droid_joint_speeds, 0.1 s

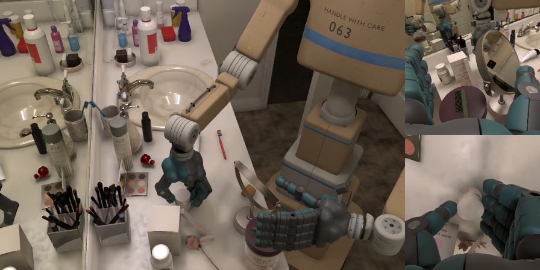R joints 38 11 59 12 -95 -140, 609 -260 62, 0 -1 -100, -82 57 -1, 43, tips 0 -41 180, 43 27 184, 14 27 184, -14 28 184, -43 27 184. L joints 25 11 65 96 -74 -9, 598 31 220, 23 -97 -9, -96 -21 -16, 156, tips 0 97 180, 43 -93 183, 14 -93 183, -14 -93 183, -43 -93 183. Torso joints 641. Camera 1192 208 1039, -59 -41 -70, -57 82 1

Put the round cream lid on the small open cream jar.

[0.00, -0.01, -0.05, -0.01, 0.05, -0.01, 0.82, 0.000, 0.000, 0.000, 0.000, 0.000, 0.000, 0.000, 0.000, 0.000, 0.000, 0.000, 0.000, 0.000, 0.000, 0.000, 0.00, 0.00, 0.00, 0.00, 0.00, 0.00, 0.00, 0.000, 0.000, 0.000, 0.000, 0.000, 0.000, 0.000, 0.000, 0.000, 0.000, 0.000, 0.000, 0.000, 0.000, 0.000, 0.000]
